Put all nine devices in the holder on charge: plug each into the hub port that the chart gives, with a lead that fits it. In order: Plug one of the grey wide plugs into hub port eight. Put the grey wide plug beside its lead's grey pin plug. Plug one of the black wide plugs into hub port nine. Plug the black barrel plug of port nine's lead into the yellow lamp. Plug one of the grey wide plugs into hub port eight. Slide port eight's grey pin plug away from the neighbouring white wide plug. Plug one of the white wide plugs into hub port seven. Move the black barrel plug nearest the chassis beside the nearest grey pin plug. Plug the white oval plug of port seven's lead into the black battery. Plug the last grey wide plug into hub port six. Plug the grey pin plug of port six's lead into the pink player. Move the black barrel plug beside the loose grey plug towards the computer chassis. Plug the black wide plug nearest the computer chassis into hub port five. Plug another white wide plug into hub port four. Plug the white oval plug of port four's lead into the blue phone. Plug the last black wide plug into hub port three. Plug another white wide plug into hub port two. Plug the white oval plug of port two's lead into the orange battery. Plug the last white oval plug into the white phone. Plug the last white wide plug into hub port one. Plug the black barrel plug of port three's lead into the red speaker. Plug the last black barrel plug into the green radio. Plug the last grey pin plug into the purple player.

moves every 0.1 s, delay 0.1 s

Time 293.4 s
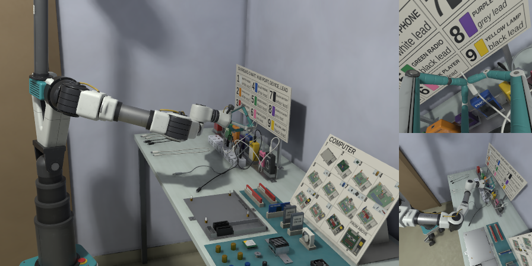C518 R570663768592527528488588454003t500497666i510505667m492503666e481631661

R493498499508501494500
R492498499510501493500
R491498498509501493500e498509497
R492498499507501495500
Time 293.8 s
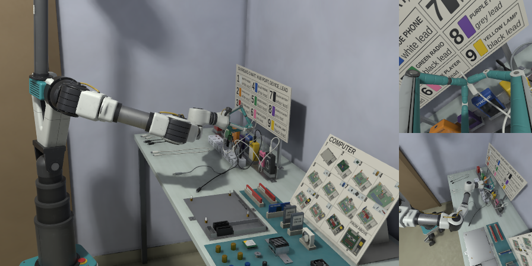C518 R568662768594520529493592462003t500497666i510505667m492503666e480634660

R494499500505501496500
R497501501
R499502502501500499500
R501503503
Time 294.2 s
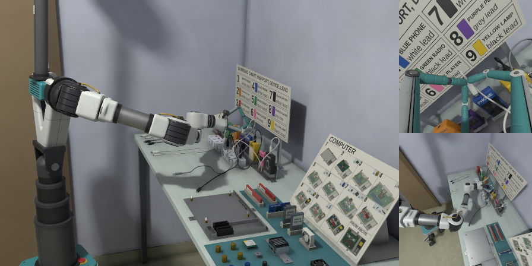C518 R567662768595514529496594467003t500497666i510505667m492503666e480636660

R501503504
R501503504
R502503504
R502503503
